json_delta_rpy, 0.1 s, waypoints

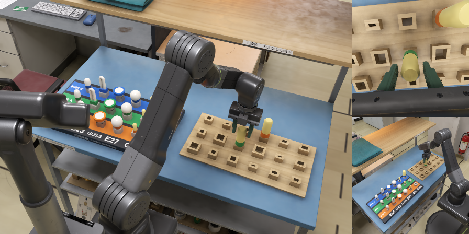R 575 -225 955, 0 0 -100, -4 -100 0, 47. Base. Camera -411 -335 1997, 66 25 -71, 36 -93 1

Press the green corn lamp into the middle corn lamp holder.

{"arm": {"position": {"x": -0.3, "y": -0.2, "z": -25.3}, "rotation": {"roll": 0.1, "pitch": 0.0, "yaw": 0.0}}}
